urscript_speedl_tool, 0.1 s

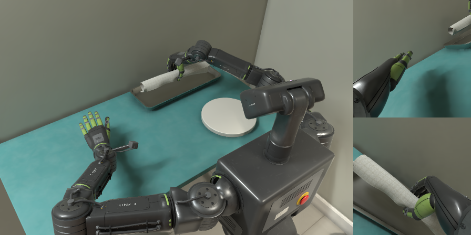R 18 881 1256, -11 99 11, -66 -16 74, 34, tips 17 17 125, 21 67 126, 3 65 125, -13 63 123, -28 61 109. L -247 939 906, -10 81 58, 42 56 -71, 29, tips 56 -104 74, 27 -144 97, 4 -153 102, -18 -145 97, -40 -123 85. Base. Camera 974, 2 67 74, 100 -3 0

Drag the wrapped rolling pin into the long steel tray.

speedl(in_tool([-0.051, 0.053, 0.113, -0.05, -0.01, -0.11]), a=5) # right
rq_move(204) # right
set_thumb([0.000, 0.000, 0.000]) # right
set_index([0.000, 0.000, 0.000]) # right
set_middle([0.000, 0.000, 0.000]) # right
set_ring([0.000, 0.000, 0.000]) # right
set_little([0.000, 0.000, 0.000]) # right
speedl(in_tool([0.000, 0.000, 0.000, 0.00, 0.00, 0.00]), a=5) # left
rq_move(175) # left
set_thumb([0.000, 0.000, 0.000]) # left
set_index([0.000, 0.000, 0.000]) # left
set_middle([0.000, 0.000, 0.000]) # left
set_ring([0.000, 0.000, 0.000]) # left
set_little([0.000, 0.000, 0.000]) # left
set_base([0.000, 0.000, 0.00])
